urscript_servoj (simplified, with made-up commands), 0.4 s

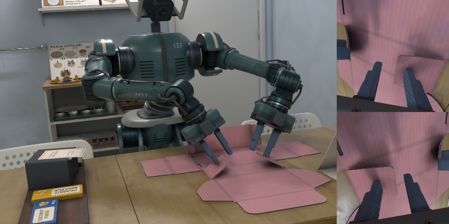R joints 81 10 -85 59 93 -60 43, 606 45 49, 18 48 -86, -7 88 47, 34. L joints 72 35 -68 68 94 -72 22, 607 159 51, 16 -49 -86, 12 87 -48, 34. Torso joints 263. Base. Camera 1561 -309 398, -95 21 -21, 23 97 -6
right: servoj([1.4089, 0.1812, -1.4781, 1.0263, 1.6213, -1.0482, 0.7509])
right: rq_move(175)
left: servoj([1.2517, 0.6107, -1.1875, 1.1827, 1.6378, -1.2552, 0.3846])
left: rq_move(175)
set_torso([0.263])
set_base([0.000, 0.000, 0.0000])

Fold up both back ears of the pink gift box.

right: servoj([1.5436, 0.1206, -1.5837, 1.0020, 1.5301, -1.2639, 0.8952])
left: servoj([1.3871, 0.6010, -1.3010, 1.2367, 1.4412, -1.3970, 0.5529])
set_base([0.000, 0.000, 0.0002])
